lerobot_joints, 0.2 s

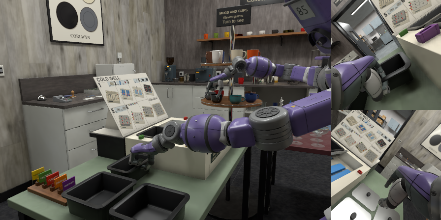R joints 122 80 -82 100 71 -59 30, 569 -420 242, 17 -2 -98, 98 -8 17, 22, tips 15 21 124, 15 73 126, 7 44 74, -10 40 66. L joints 98 29 -77 52 47 -31 34, 769 213 44, 28 -3 -96, -96 8 -28, 0, tips 17 -40 106, 19 -54 107, 7 -44 72, -10 -40 64. Torso joints 391. Base. Camera 420 963 426, 30 -93 -19, -95 -30 -2
{"right_j1.pos": 121.9, "right_j2.pos": 79.8, "right_j3.pos": -81.6, "right_j4.pos": 100.0, "right_j5.pos": 70.6, "right_j6.pos": -58.6, "right_j7.pos": 29.6, "right_grip.pos": 23, "right_thumb_x.pos": 15.0, "right_thumb_y.pos": 21.2, "right_thumb_z.pos": 124.5, "right_index_x.pos": 15.2, "right_index_y.pos": 72.9, "right_index_z.pos": 125.6, "right_middle_x.pos": 6.7, "right_middle_y.pos": 43.8, "right_middle_z.pos": 74.1, "right_ring_x.pos": -10.0, "right_ring_y.pos": 40.2, "right_ring_z.pos": 65.8, "left_j1.pos": 98.3, "left_j2.pos": 29.3, "left_j3.pos": -77.3, "left_j4.pos": 51.9, "left_j5.pos": 47.2, "left_j6.pos": -31.1, "left_j7.pos": 34.2, "left_grip.pos": 0, "left_thumb_x.pos": 17.5, "left_thumb_y.pos": -39.9, "left_thumb_z.pos": 106.2, "left_index_x.pos": 18.9, "left_index_y.pos": -54.3, "left_index_z.pos": 107.2, "left_middle_x.pos": 6.6, "left_middle_y.pos": -43.7, "left_middle_z.pos": 71.7, "left_ring_x.pos": -10.0, "left_ring_y.pos": -40.2, "left_ring_z.pos": 64.0, "t1.pos": 391.2, "forward.pos": 0.0, "left.pos": 0.0, "turn_left.pos": 0.0}

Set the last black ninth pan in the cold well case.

{"right_j1.pos": 121.8, "right_j2.pos": 79.9, "right_j3.pos": -81.6, "right_j4.pos": 100.1, "right_j5.pos": 70.6, "right_j6.pos": -58.5, "right_j7.pos": 29.7, "right_grip.pos": 23, "right_thumb_x.pos": 15.2, "right_thumb_y.pos": 21.2, "right_thumb_z.pos": 124.8, "right_index_x.pos": 15.4, "right_index_y.pos": 73.0, "right_index_z.pos": 125.7, "right_middle_x.pos": 6.7, "right_middle_y.pos": 43.8, "right_middle_z.pos": 74.2, "right_ring_x.pos": -10.0, "right_ring_y.pos": 40.5, "right_ring_z.pos": 66.2, "left_j1.pos": 100.2, "left_j2.pos": 30.3, "left_j3.pos": -78.9, "left_j4.pos": 53.8, "left_j5.pos": 48.1, "left_j6.pos": -32.3, "left_j7.pos": 35.3, "left_grip.pos": 0, "left_thumb_x.pos": 21.5, "left_thumb_y.pos": -62.9, "left_thumb_z.pos": 89.2, "left_index_x.pos": 23.9, "left_index_y.pos": -34.2, "left_index_z.pos": 92.2, "left_middle_x.pos": 6.6, "left_middle_y.pos": -43.7, "left_middle_z.pos": 68.6, "left_ring_x.pos": -9.9, "left_ring_y.pos": -40.2, "left_ring_z.pos": 61.0, "t1.pos": 392.0, "forward.pos": 0.0, "left.pos": 0.0, "turn_left.pos": 0.0}
